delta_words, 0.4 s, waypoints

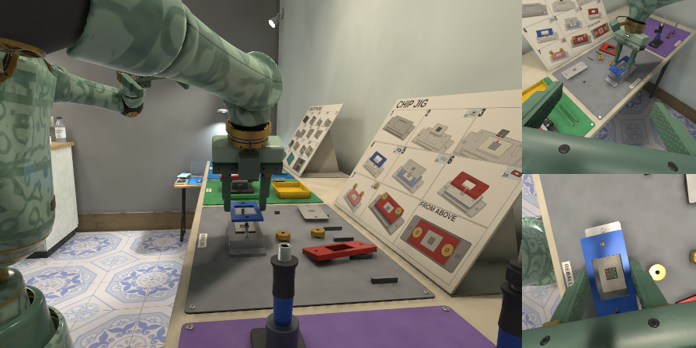R -26 154 544, -5 94 35, 99 0 13, 51. L -230 -60 771, 68 50 -54, -69 21 -69, 110. Camera 220, 0 18 98, 100 -2 0

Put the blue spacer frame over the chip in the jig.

R down 3 close 3 L right 0 tipaway 0
